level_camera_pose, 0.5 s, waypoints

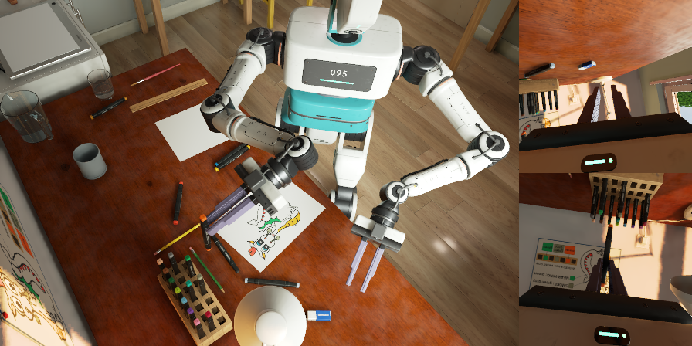R -95 819 456, -78 38 -50, 54 0 -84, 14. L 265 1030 408, -42 38 -83, 89 -1 -46, 27. Base. Camera 1133, 1 81 59, 100 -2 0
R476705364422538450554500416014 L566758352458538417589499454027 B500500500

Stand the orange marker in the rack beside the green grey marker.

R476705364422538450555500416000 B500500531
